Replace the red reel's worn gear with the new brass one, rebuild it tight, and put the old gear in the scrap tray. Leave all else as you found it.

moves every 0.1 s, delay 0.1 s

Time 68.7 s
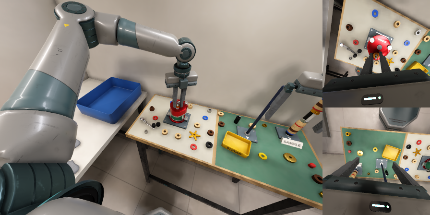C543 R614585319500600500410500544128e653537246 L520605364500600500599500517023e438517357

L499469499501506500500
L500464498500514500500
L500470491500532500500e499492497
L502482482500548500500e501499500
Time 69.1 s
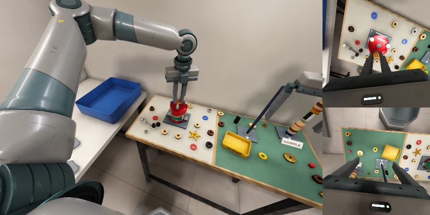C543 R614585319500600500410500544128e653537246 L520597364500600500599500511023e436514355

L503501472500559500500e504509504
L504517465500562500500e507517507
L505530458500565501500e511522509
L506536454500567500500e514525510
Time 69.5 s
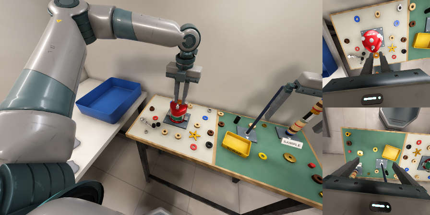C543 R614585319500600500410500544128e653537246 L521595357500600500588500453023e437515356

L506538451499570500500e519526510
L506538451499571500500e521527510
L505540454499571500500e524528509
L504542458500571500500
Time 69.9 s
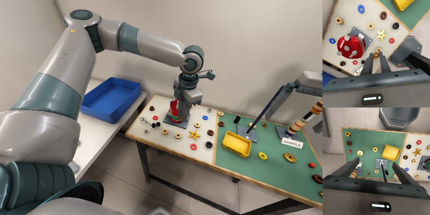C543 R614585319500600500410500544128e653537246 L523607341500600500528500404023e442523359

L504545466500571500500
L503548475500569500500
L501546485499555500500e514534506
L500542492499537499500
